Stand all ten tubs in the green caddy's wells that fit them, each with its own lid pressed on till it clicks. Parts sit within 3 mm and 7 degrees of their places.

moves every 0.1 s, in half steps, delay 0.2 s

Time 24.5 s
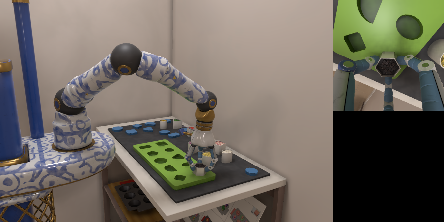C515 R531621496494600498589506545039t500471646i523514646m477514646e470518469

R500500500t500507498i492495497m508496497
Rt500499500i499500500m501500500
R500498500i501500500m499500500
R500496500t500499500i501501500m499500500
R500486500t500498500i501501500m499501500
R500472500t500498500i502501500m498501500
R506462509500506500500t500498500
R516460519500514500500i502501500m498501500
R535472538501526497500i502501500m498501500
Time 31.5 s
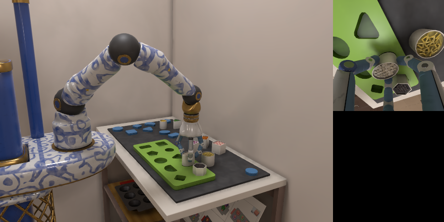C515 R523619515499600502584502446038t500471646i522514646m477513646e468511474

R500514500
R500512500
R500508500
hold
hold
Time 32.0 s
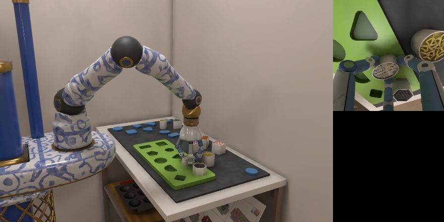C515 R523622515499600502584502446038t500471646i522514646m477513646e469513474

R500500500t500504499i496498499m505498499
Rt500501500i499500500m501500500
Rt500499500i501500500m499500500
R500496500t500498500i501501500m498501500
R500486500t500498500i502501500
R501472502t500497500i502501500m498501500
R512458513t500492500i508504500m492505500
R527452528t500492500i509505500m491505500
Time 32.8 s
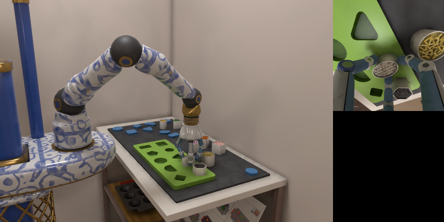C515 R523619515499600502584502446044t500468647i525515646m475514647e468512474

R545466551i508504500
R560484568m496502500
R574496582499502498500
R580498586
R582500590e561566575
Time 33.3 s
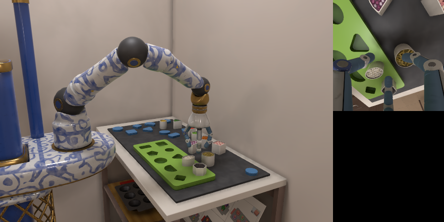C515 R538612531499600501584501445063t500460647i534520646m466519647e476516484

R579500589499500498500e557574581
R574502580
R563500569498502496500
R546500548
R527500530
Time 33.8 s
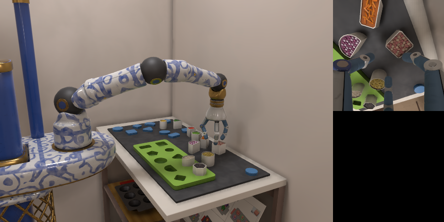C515 R555612551499600501583501445063t500460647i534520646m466520647e489534506

R513500512
R506500504
hold
hold
R500510500
R499520498500498500500
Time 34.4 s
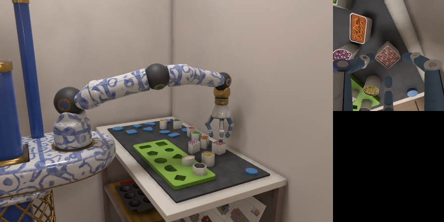C515 R559612555500600500583500445063t500460647i534520646m466519647e491538512

R499528498
R499530498500498500500
R500530500
R502528499
R500522500
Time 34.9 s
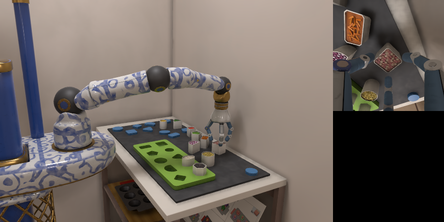C515 R559619554500600500584500446063t500460647i534520646m466519647e491541511

R500514500
hold
R500502500
hold
hold
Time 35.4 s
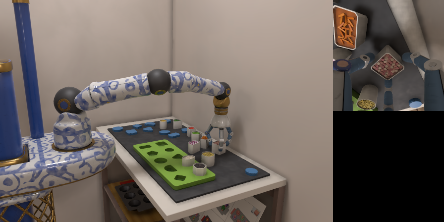C515 R559623554500600500584500446063t500460647i534520646m466519647e492543511

R500502500t500505500i496498500m505498500
R499504498
Rt500505500i496498500m505498500
Rt500499500i496498500m504497500
Rt500499500i496498500m504497500
R498498501t500501500i500499500m501499500
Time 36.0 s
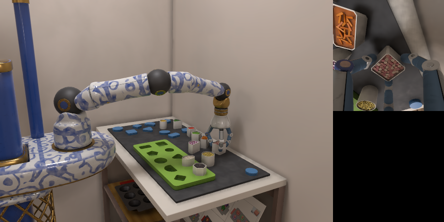C515 R559623554500600500584500446054t500464647i530518646m471517647e492543511

R496488502t500507498i494496498m507496497
R493472503t500512497i487493496m513492495
R474448506500502500500t500515496i482491494m517490493
R454430510500506500500i483491494
R426432515500508500500t500513496
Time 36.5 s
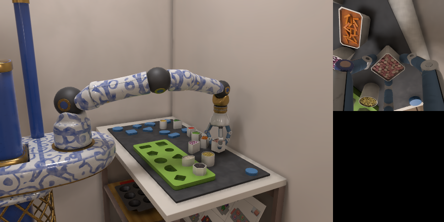C515 R557618555500600500584500445050t500466646i529516646m472516646e491538509

R404448520500510500500
R391472523501512502500
R386490523501514502500
R384498523501514502500
R382500524501514502500
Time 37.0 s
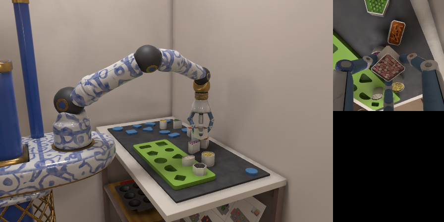C515 R529607561502600500577499436050t500466646i528516646m472516646e481517501

R382500524501514502500e460444508
R387500525501514502500e459448515
R397500523499512503500e463456515
R411500519502510504500i483492494
R436498513502508504500
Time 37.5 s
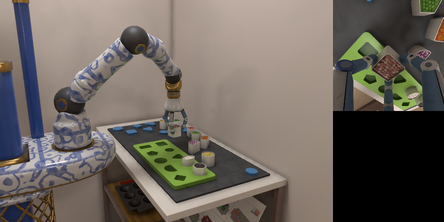C515 R500607567502600500569499428050t500466646i528516646m472516646e470503503

R462498507
R483500505
hold
hold
hold
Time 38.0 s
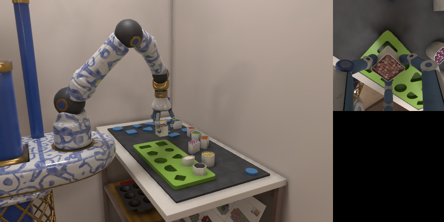C515 R493607568500600500567500426050t500466646i528517646m472516646e467500504

R497512499500502500500
R497524499502502499500
R497536499
R499540498
R499536498
R500526500e517518500
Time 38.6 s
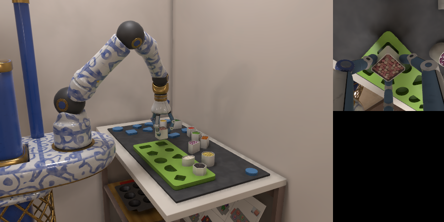C515 R493613568500600501567500425050t500466646i528517646m472516646e470502506

R500520500e517518495
R500516500i483493494m517491494e515516494
R500514500e510512498
R500514500e507508501
R500514500e508510499
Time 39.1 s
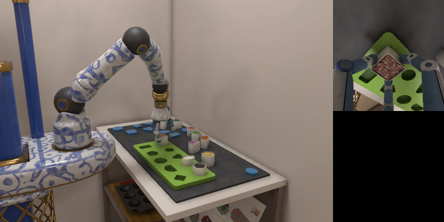C515 R493620568501600501567500425050t500467646i528517646m472516646e474507505

R500512500e511514495
R499506498e507510495
hold
hold
R500502500
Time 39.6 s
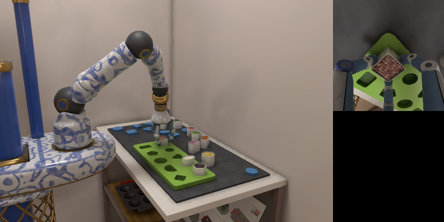C515 R492622568501600501567500425050t500467646i528517646m472517646e476509505

Rt500509498i487494496m514494496
R500500500t500503499i496498499m505498499
Rt500499500i501500500m499500500
R500498500t500499500i501501500m499500500
R500496500t500498500i501501500m499501500
R500486500t500498500i501501500m498501500
R500472500t500498500i502501500
R500458504t500499500
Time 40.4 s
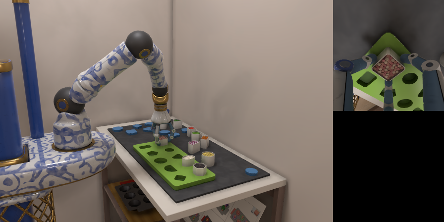C515 R493621568501600501567500425055t500464646i530518646m469518647e475508504

R500452515500498500500m498501500
R500466537500496500500t500499500i501500500
R502484562500494500500i501500500
R504496589498490501500
R503500609500488500500i501500500
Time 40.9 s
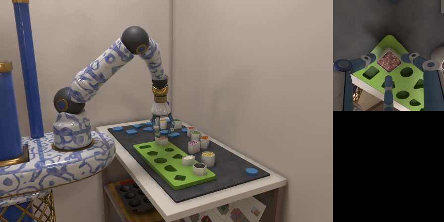C515 R493612573501600501568500427059t500462646i532519647m467519647e474506507

R501500618500486500500e530552583
R502500616500486500500e529562581
R502500596502490499500e518552570
R501500577501492497500e519556551
R499500567501490497500e537598532
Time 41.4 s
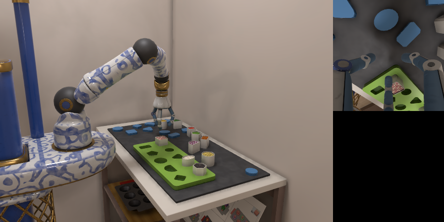C515 R493612604500600500576500435060t500462646i533519647m467519647e481520528

R498500559502490499500e554666521
R505500535502498499500e543668510
R508500510e519598503
hold
R500500500
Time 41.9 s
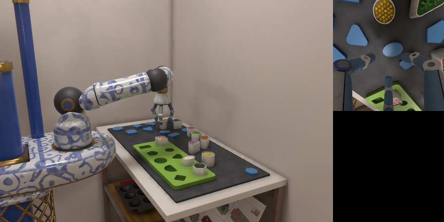C515 R494612615499600500579501439060t500462646i533519647m467519647e490551534

hold
hold
hold
hold
Re498484501
hold
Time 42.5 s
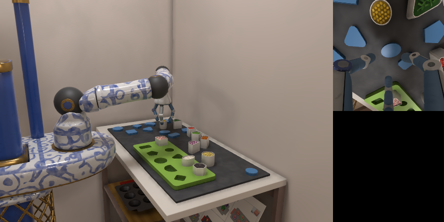C515 R494612615500600501579500439060t500462646i533519647m467519647e490551534

hold
hold
R510498492500496500500t500502500i498499500m503498500e501488491
R523498482500490500500t500504500i496498500m505497500e500474485
R546500464500478500500t500504500e501460470
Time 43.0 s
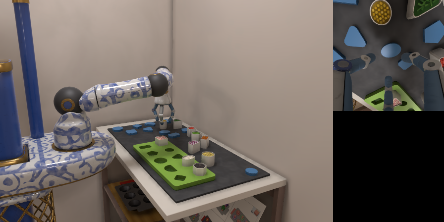C515 R494612615500600500580500440059t500462646i533519647m467519647e490548533

R565500448500470500500t500504500i496498500m503498500e500454459
R583498434500462500500t500503500i495497499m505497499e500456452
R593498425500458500500t500501500i499499500m501499500e505480448
R598500421500456500500t500503500i496497499m505497499e505488453
R598500421498456501500t500501500i501500500m499501500e503494460
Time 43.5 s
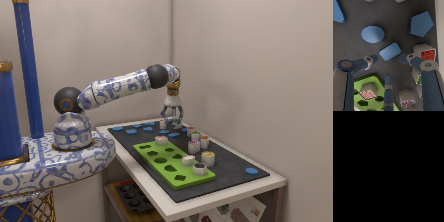C515 R515612599500600501595500469046t500468646i527516646m474515646e490539522

R598498421497456499500
R596500422499456498500i502501501
R588502430500458500500t500499500
R573500440500464500500
R552500457497476499500e498496501
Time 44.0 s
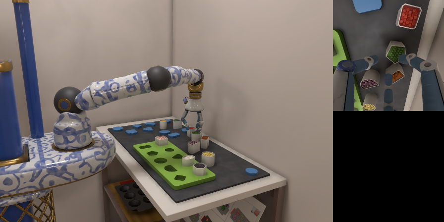C515 R538612581499600501600501504047t500469646i528516647m473516646e492541513

R533500474497484499500
R515498490499492498500
hold
hold
hold
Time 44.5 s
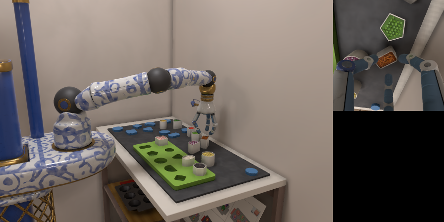C515 R546612574500600501598500518048t500468646i528516647m473516646e492541513

R501508502
R501518502
R500526500499498498500
R500528500
R500528500
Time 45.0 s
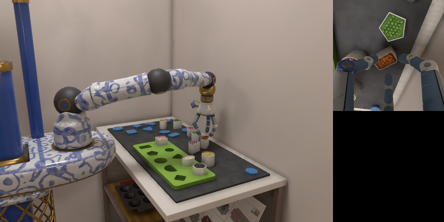C515 R546615574500600500598500518048t500468646i528516647m473516646e492543513

R500526500
R500520500
R500514500
Re500496504
hold
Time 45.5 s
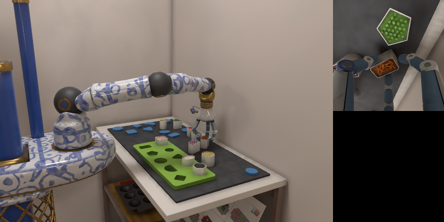C515 R546621574500600500598499519048t500468646i528516647m473516646e492546514

hold
hold
R498502501t500502500i497499500m502499500
R497504499t500504500i495498500m504498500
Rt500504500i495497500m504498500
Rt500504500i495497500m504498500
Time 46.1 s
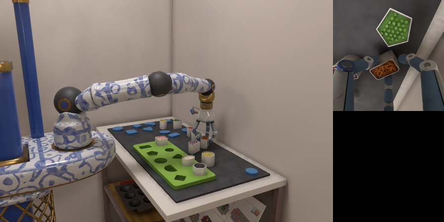C515 R545622574501600500598499519042t500471646i525514647m475515646e492545514

R500500500t500504500i495497500m504497500
Rt500502500i499500499
Rt500501500i498499499m500499500
R500498500t500504499i494496498m504498498
R497486499t500507497i490494496m508495496
R490470497500504500500t500506498i492495497m507496497
